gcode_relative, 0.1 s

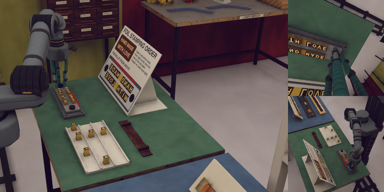R 402 441 31, 0 0 -100, -87 49 0, 30. Base. Camera 80 -1230 853, 37 81 -47, 91 -40 2

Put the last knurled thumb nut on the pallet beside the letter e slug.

G91 G1 X0.2 Y-0.5 Z0.3 A-0.4 B0.3 C7.8 S38.3
